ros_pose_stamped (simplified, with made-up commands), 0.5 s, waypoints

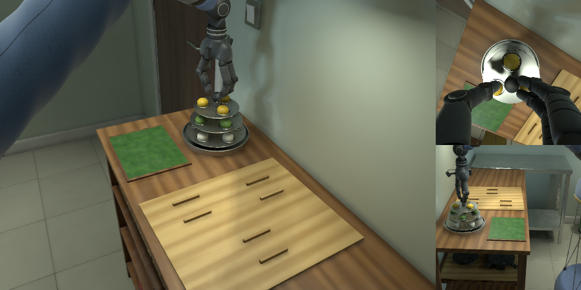R 956 -15 184, 0 0 -100, 9 -100 0, 34, tips 0 -29 176, 15 28 178, -15 28 178. Base. Camera 160 -738 710, 62 54 -57, 68 -74 3
pose: {position: {x: 0.9560, y: -0.0147, z: 0.1842}, orientation: {x: 0.999, y: 0.046, z: 0.002, w: 0.000}}
gripper: {position: 0.0338}
thumb: {thumb_x: 0.0000, thumb_y: -0.0286, thumb_z: 0.1763}
index: {index_x: 0.0152, index_y: 0.0276, index_z: 0.1784}
middle: {middle_x: -0.0152, middle_y: 0.0279, middle_z: 0.1779}
base: {forward: 0.0000, left: 0.0000, turn_left: 0.000}

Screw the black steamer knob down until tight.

pose: {position: {x: 0.9546, y: -0.0161, z: 0.1822}, orientation: {x: 0.953, y: 0.304, z: 0.003, w: 0.002}}
gripper: {position: 0.0341}
thumb: {thumb_x: 0.0000, thumb_y: -0.0284, thumb_z: 0.1759}
index: {index_x: 0.0152, index_y: 0.0278, index_z: 0.1783}
middle: {middle_x: -0.0152, middle_y: 0.0280, middle_z: 0.1777}
base: {forward: 0.0006, left: 0.0005, turn_left: 0.000}
